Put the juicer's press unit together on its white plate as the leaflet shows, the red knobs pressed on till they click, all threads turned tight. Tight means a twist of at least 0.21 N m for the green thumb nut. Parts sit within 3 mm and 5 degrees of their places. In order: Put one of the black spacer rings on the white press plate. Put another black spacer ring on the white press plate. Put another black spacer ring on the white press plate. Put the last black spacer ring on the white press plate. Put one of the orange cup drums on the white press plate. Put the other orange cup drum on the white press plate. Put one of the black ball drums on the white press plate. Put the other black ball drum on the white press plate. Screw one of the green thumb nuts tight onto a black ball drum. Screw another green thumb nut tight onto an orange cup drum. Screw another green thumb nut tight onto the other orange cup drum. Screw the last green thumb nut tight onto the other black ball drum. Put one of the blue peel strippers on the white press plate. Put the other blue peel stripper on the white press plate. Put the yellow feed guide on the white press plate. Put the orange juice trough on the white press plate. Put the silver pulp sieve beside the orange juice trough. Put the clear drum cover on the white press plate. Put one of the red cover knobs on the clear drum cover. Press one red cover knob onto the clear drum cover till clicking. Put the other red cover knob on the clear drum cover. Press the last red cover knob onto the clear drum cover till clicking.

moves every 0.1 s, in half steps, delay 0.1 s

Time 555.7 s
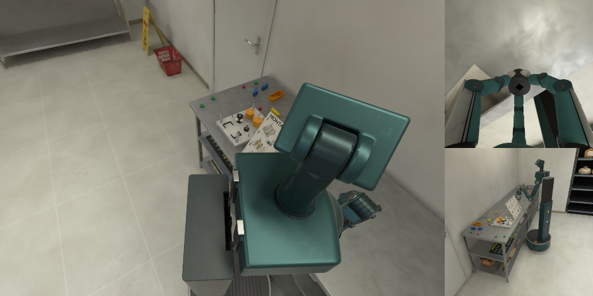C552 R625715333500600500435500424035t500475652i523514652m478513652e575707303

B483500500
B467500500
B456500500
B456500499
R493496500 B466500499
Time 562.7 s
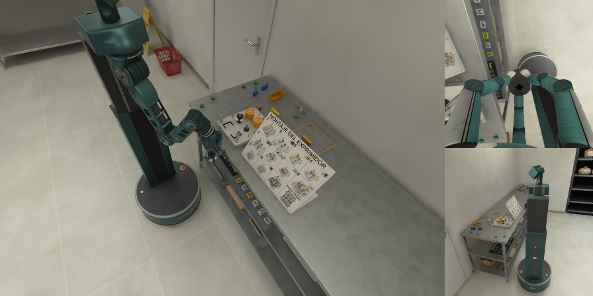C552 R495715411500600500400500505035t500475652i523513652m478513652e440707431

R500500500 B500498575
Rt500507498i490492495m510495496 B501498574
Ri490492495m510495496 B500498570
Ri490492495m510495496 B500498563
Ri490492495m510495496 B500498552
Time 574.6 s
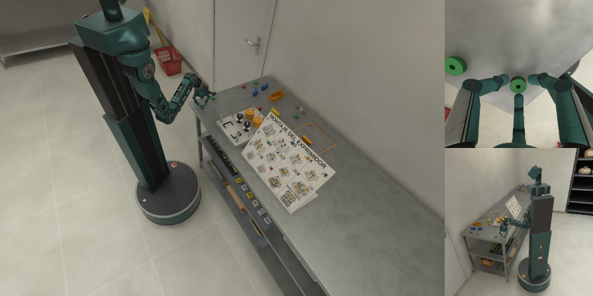C552 R473748536499600500422499438036t500473652i523513651m477513651e428711471

Rt500504501i497498501m503498501
hold
Rt500505500i496498500m504498500
Rt500506500i495497500m505497500
R503496499t500506500m505497500
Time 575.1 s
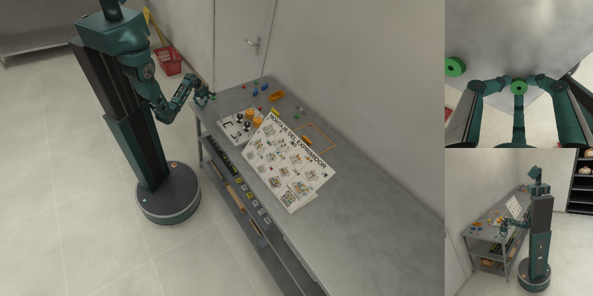C552 R473748536500600500422499438030t500477653i520512653m480512653e428711471

R510478494500504500500t500504498i496497498m504497498
R520460484500512500500t500508496i489494494m511494494
R540454469500524500500t500513493i483491490m517490490
R554458455500532500500
R563460448500536500500
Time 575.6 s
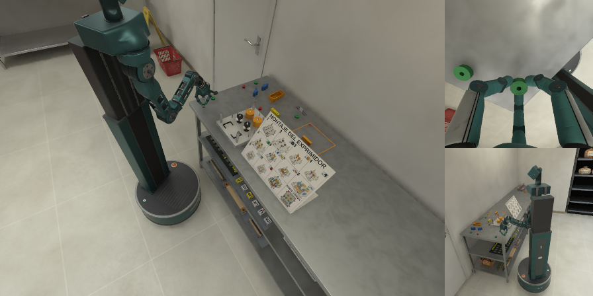C552 R477742533500600500416500445025t500479652i518510652m482511652e430711472

R565462447500538500500
R565462447498538499500i485492492
R565462447498538499500
R565462447498538499500
R568462446500538500500
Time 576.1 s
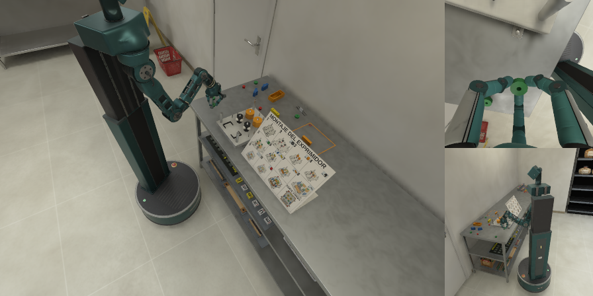C552 R494732519500600500403500476025t500480652i518510652m482511652e438708474

R568462446500538500500
R569462444498538499500
R570470443498538499500
R571480441500536500500
R572490439500538500500
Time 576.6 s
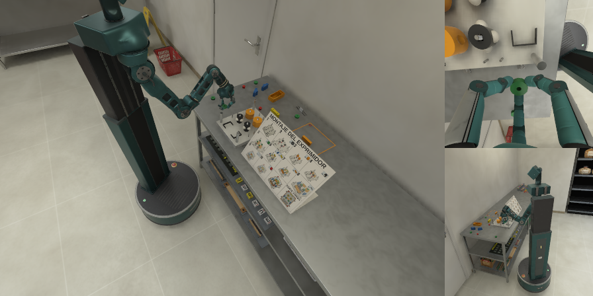C552 R513722504500600501401500511025t500480652i518510652m482511652e451703476

R574496440498538499500
R577498437498538499500
R577498437498536499500
R577498437498536499500
R570500443500532500500
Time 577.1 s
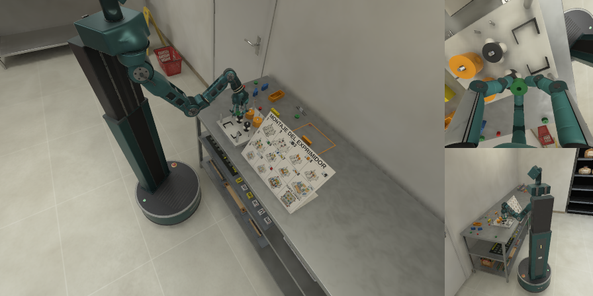C552 R532721488499600500410499544025t500480652i518510652m482511652e465697473

R554510455501524498500
R534518471499514497500
R516514488498508499500
R504504497i485493493m517490491
Ri485493493
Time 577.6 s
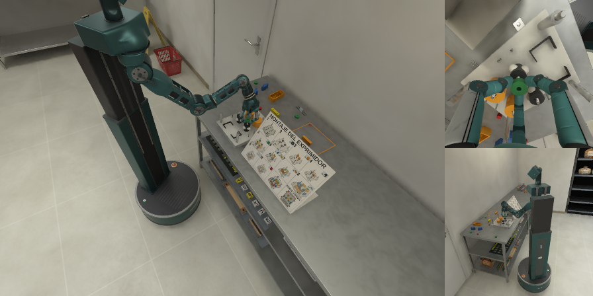C552 R545723478499600500420499560025t500480652i518510652m482511652e473691471

Ri485493492
Ri485493492
R501504498502500496500i485493492
R499508497i485493493
R498510499504500497500i485493493
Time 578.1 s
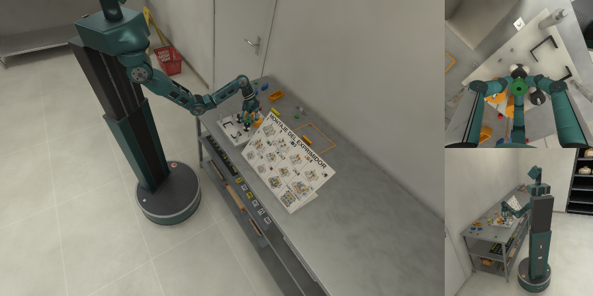C552 R545724478501600501421500561025t500480652i518510652m482511652e473692470

R500508500i485493493
R500508500i485493492
R500510500i485493492m517490490
R500512500i485493492
R500510500i485493493
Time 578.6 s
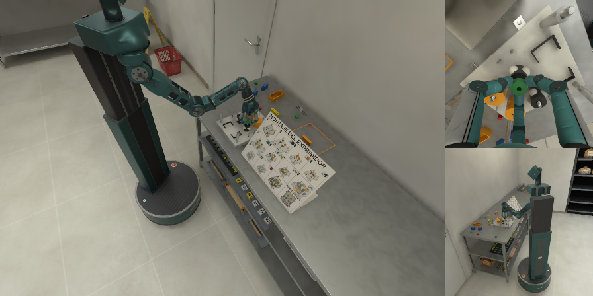C552 R545726478501600502421500561025t500480652i518510652m482511652e471693470

R500506500i485493493m517491491
Ri484493493
Ri484493493
Ri485493493
Rt500509496i488495495m513493494
Rt500503499i496498499m504498498
Rt500499500i501500500m499500500
R499500502497504501500t500499500
R501498503496510503500t500498500i502501500m499501500
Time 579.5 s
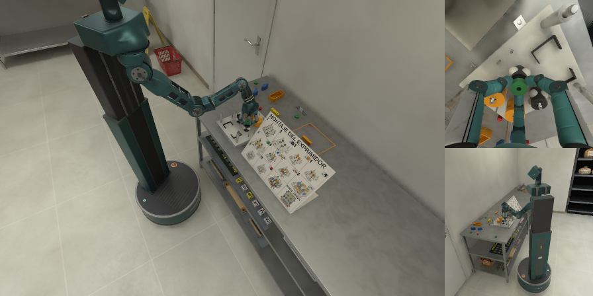C552 R545727478502600502421500561027t500479652i519511652m481511652e471693469

R501498503t500498500i502501500m498501500
R497498505499504502500t500494500i505503500m495503500
R474498522t500492500i508505500m493504500
R455498528i506503500
R466500484t500499499
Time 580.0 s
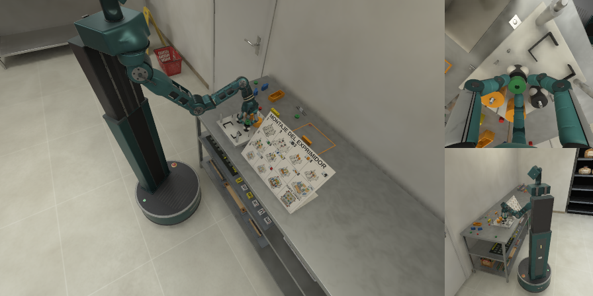C552 R543727479500600500424500565040t500469653i524514652m476514652e471693471

R492504436t500508498
R544500444t500509497
R583500486t500502499
R572498539m507496499
R519502579t500499501
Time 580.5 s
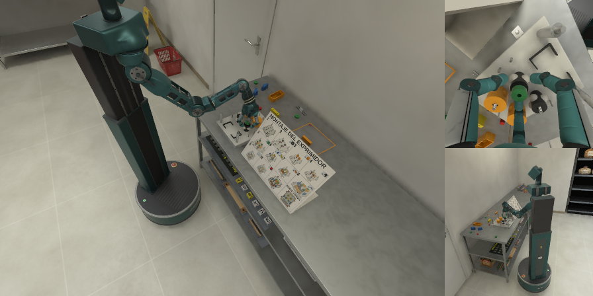C552 R547727473500600500423500564049t500470652i527516652m468519654e474691468

R454500564m502499500
R418500526i490494499
R436500458
R480502416i498499500
R539502433t500512498
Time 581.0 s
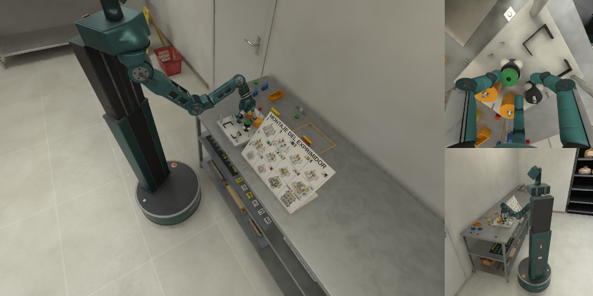C552 R540727480501600500423501564052t500459654i527516653m473515653e469695471

R580498482t500504499
R569500540t500501500m507496498
R521504582t500499500m508495498
R457500566m502499499
R418498526
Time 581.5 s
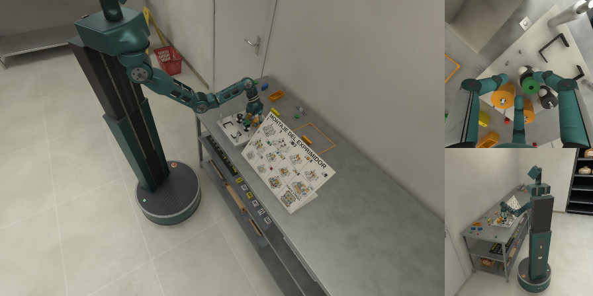C552 R550727479499600499424499565052t500469652i536521654m473516652e477688472

R435500456i494497499
R479504413i498499499
R538502434t500512498
R581498485t500504499
R571498541t500501500i501500500m507496499
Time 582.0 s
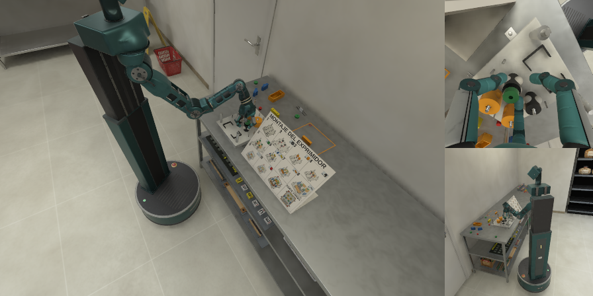C552 R542727473499600501423499564051t500468653i526515652m466519653e470694468

R522504580t500499500m509495498
R457502566m503499499
R418500526i490494499m501500500
R434498457
R481502414i498499500
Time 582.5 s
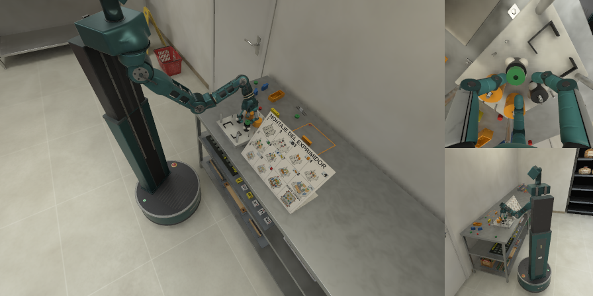C552 R543727483501600500423501564050t500463654i529517653m474515652e471693473

R541502433t500512497
R581498485t500504499
R571500541t500501500
R521504582t500499501m508495498
R456500565m502499500
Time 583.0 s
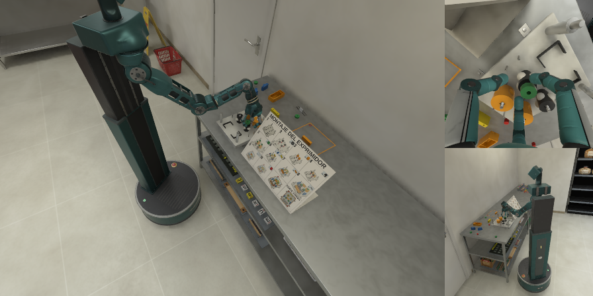C552 R550727476499600500423499564046t500470652i527516653m471517653e476688470

R418498526
R436500458i494497499
R480504416i498499500
R538502434t500512497
R582498483t500504499
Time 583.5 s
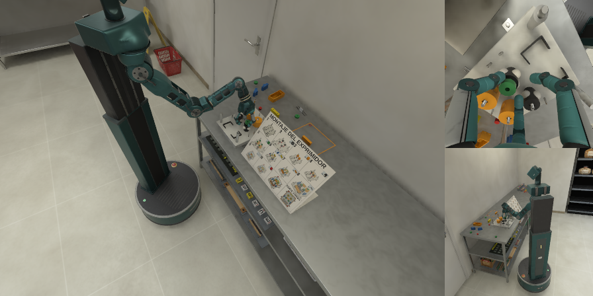C552 R540727475500600500423500564047t500466653i527515653m473516653e468696469

R571498541t500501500
R521502582t500499500m508495497
R455500566m502499499
R418500526t500499500i490494498
R437500457
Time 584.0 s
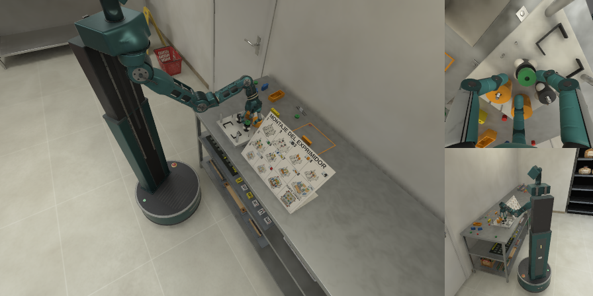C552 R547727483499600500423499564048t500469652i532518654m474515652e474689474

R481504414t500506499i499499499
R538502434t500512498
R581498485t500503499
R570500543
R521502582t500499500m508495498
